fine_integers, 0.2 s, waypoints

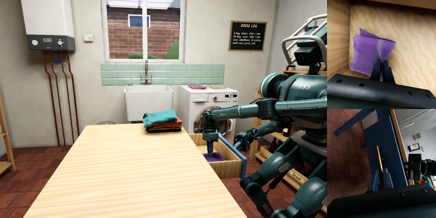R 342 -100 716, 84 48 -27, 30 0 95, 11. L 498 -76 717, 1 27 -96, 0 -96 -27, 9. Base. Camera 908 847 1230, -15 -95 -26, -99 15 1
34153,-10026,71594,12160,17751,14721,1066,49797,-7577,71712,-28645,49,-166,860,0,0,0

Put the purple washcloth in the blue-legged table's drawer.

33863,-10247,71790,12088,17761,14676,0,49734,-8297,71311,-28632,61,-195,403,5,-2,0
